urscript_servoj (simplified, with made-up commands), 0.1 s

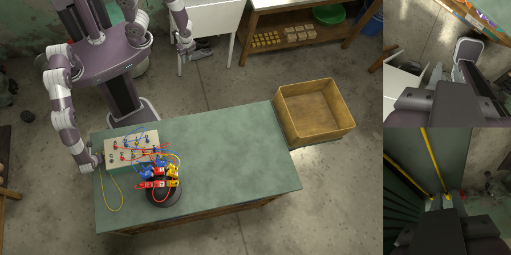R joints 20 77 21 61 -3 51 -2, 362 -306 18, -48 13 -87, -26 -97 0, 26. L joints 50 -4 48 119 1 18 -52, 212 369 251, 0 -1 -100, -1 -100 1, 26. Torso joints 850. Base. Camera 1028 -110 1446, -34 22 -91, 53 85 1
right: servoj([0.3441, 1.3424, 0.3701, 1.0713, -0.0504, 0.8815, -0.0386])
right: rq_move(184)
left: servoj([0.8786, -0.0757, 0.8395, 2.0759, 0.0120, 0.3076, -0.9007])
left: rq_move(184)
set_torso([0.850])
set_base([0.000, 0.000, 0.0000])

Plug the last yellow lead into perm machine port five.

right: servoj([0.3449, 1.3423, 0.3701, 1.0715, -0.0515, 0.8825, -0.0384])
right: rq_move(254)
